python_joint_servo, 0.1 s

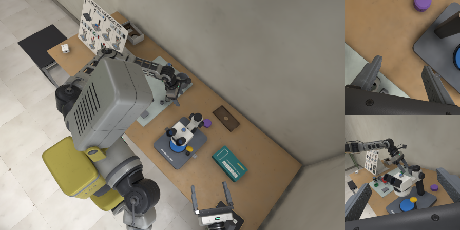R joints 122 140 -114 122 -29 73 -77, 253 -348 360, 55 83 -7, 83 -56 -1, 110. L joints 70 34 -81 92 -107 66 1, 511 76 154, 21 -32 -92, -83 -56 0, 68. Torso joints 456. Base. Camera 45 -296 1170, 33 28 -90, 75 -65 7
right.servo_j([2.126, 2.451, -1.983, 2.127, -0.507, 1.274, -1.345])
right.gripper.move(0.110)
left.servo_j([1.213, 0.590, -1.408, 1.599, -1.870, 1.148, 0.012])
left.gripper.move(0.068)
torso.move(0.456)
base.move(0.000, 0.000, 0.000)

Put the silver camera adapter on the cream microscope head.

left.servo_j([1.209, 0.602, -1.419, 1.596, -1.922, 1.182, 0.166])
